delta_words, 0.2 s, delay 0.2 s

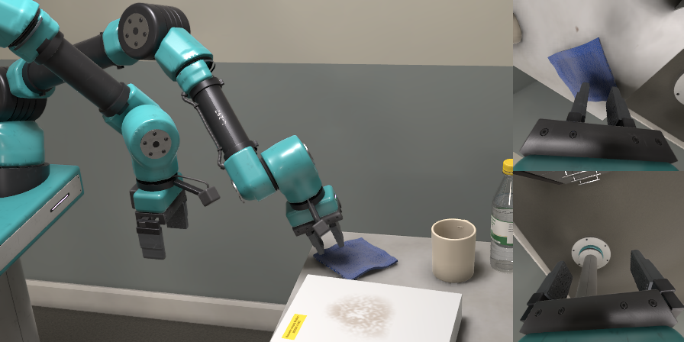R -216 717 1281, 0 100 0, -29 0 -96, 94. L 71 837 1429, 34 94 6, -94 34 5, 30. Camera 1643, -4 43 90, 100 8 0

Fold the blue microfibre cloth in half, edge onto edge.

L right 4 away 14 tipaway 1 cw 17 tipleft 4 open 3
